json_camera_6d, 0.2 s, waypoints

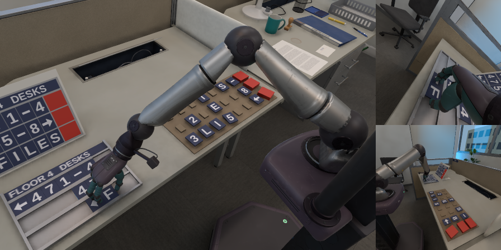R -244 205 840, -19 74 65, -72 35 -60, 49, tips 15 14 124, 24 78 125, 7 79 125, -10 42 59, -22 41 53. Base. Camera 794, 10 -69 -72
{"arm": {"position": [-0.244, 0.205, 0.840], "rotation": [0.671, 0.581, -0.461, -0.717, 0.348, -0.605], "gripper": 0.049, "thumb": [0.015, 0.014, 0.124], "index": [0.024, 0.078, 0.125], "middle": [0.007, 0.079, 0.125], "ring": [-0.010, 0.042, 0.059], "little": [-0.022, 0.041, 0.053]}, "base": [0.000, 0.000, 0.000]}

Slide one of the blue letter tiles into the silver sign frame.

{"arm": {"position": [-0.252, 0.211, 0.834], "rotation": [0.670, 0.582, -0.461, -0.717, 0.345, -0.606], "gripper": 0.049, "thumb": [0.015, 0.015, 0.124], "index": [0.024, 0.078, 0.125], "middle": [0.007, 0.078, 0.125], "ring": [-0.010, 0.041, 0.060], "little": [-0.022, 0.042, 0.053]}, "base": [0.000, 0.000, 0.000]}
